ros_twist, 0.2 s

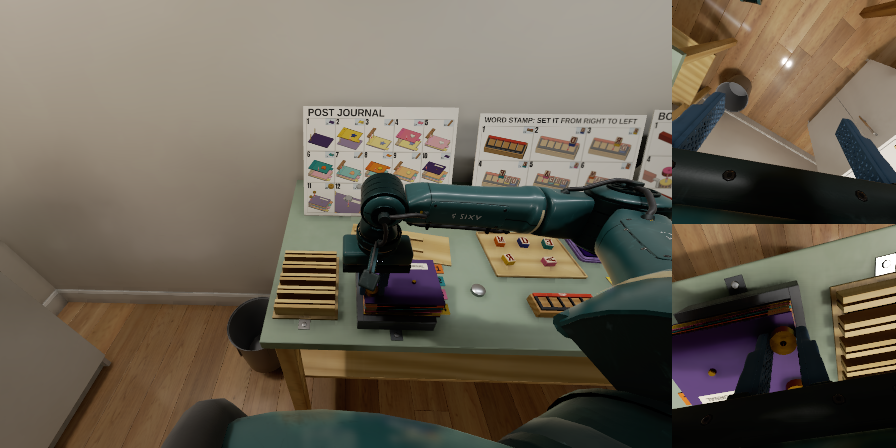R 377 -214 92, 0 -1 -100, 40 92 -1, 24. L 321 329 415, 0 0 -100, 0 100 0, 110. Base. Head -22 42. Camera 107 -32 541, 69 -28 -67, -37 -93 0

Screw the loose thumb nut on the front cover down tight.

right_twist: {linear: {x: 0.000, y: -0.002, z: 0.000}, angular: {x: 0.01, y: 0.01, z: -2.10}}
right_gripper: {position: 0.000}
left_twist: {linear: {x: 0.000, y: 0.000, z: 0.000}, angular: {x: 0.00, y: 0.00, z: 0.00}}
left_gripper: {position: 0.110}
cmd_vel: {linear: {x: 0.000, y: 0.000}, angular: {z: 0.00}}
head: {pan: 0.00, tilt: 0.00}
